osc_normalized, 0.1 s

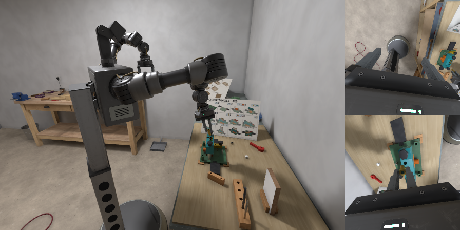R 503 -299 222, 18 -17 -97, -72 65 -24, 18. L 359 262 488, 1 0 -100, 57 -82 0, 110. Base. Camera -112 -998 691, 44 82 -37, 87 -49 -5

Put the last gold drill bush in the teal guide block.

[0.019, 0.004, -0.066, 0.000, 0.000, 0.000, 1.00, 0.000, 0.000, 0.000, 0.000, 0.000, 0.000, -1.00, 0.000, 0.000, 0.000]
